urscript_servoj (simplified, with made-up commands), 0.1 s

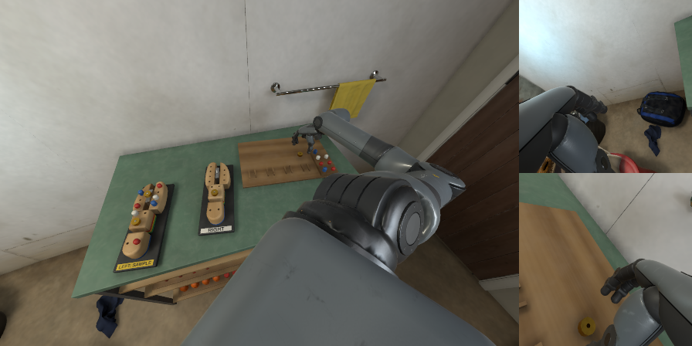R joints -40 57 34 96 76 -50 -14, 322 -686 73, 0 0 -100, 98 -22 0, 67, tips 17 5 124, 27 88 124, 6 88 125, -13 40 67. L joints -10 63 45 133 75 -98 20, 414 443 356, 0 0 -100, -100 0 0, 96, tips 17 13 122, 29 -106 123, 6 -107 125, -18 -107 121. Torso joints 658. Base. Head -52 50. Camera 97 -61 628, 39 -51 -77, -79 -61 0
right: servoj([-0.6918, 1.0008, 0.5906, 1.6747, 1.3308, -0.8639, -0.2503])
right: rq_move(77)
right: set_thumb([0.017, 0.005, 0.124])
right: set_index([0.027, 0.088, 0.124])
right: set_middle([0.006, 0.088, 0.125])
right: set_ring([-0.013, 0.040, 0.067])
left: servoj([-0.1677, 1.0983, 0.7827, 2.3137, 1.3106, -1.7159, 0.3474])
left: rq_move(0)
left: set_thumb([0.017, 0.013, 0.122])
left: set_index([0.029, -0.106, 0.123])
left: set_middle([0.006, -0.107, 0.125])
left: set_ring([-0.018, -0.107, 0.121])
set_torso([0.658])
set_base([0.000, 0.000, 0.0000])
set_head([-0.9112, 0.8734])

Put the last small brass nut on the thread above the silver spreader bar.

right: servoj([-0.6916, 1.0007, 0.5884, 1.6754, 1.3279, -0.8627, -0.2491])
right: rq_move(98)
right: set_thumb([0.017, 0.010, 0.124])
right: set_index([0.027, 0.082, 0.124])
right: set_middle([0.006, 0.083, 0.125])
right: set_ring([-0.013, 0.040, 0.066])
set_base([0.000, 0.000, -0.0003])
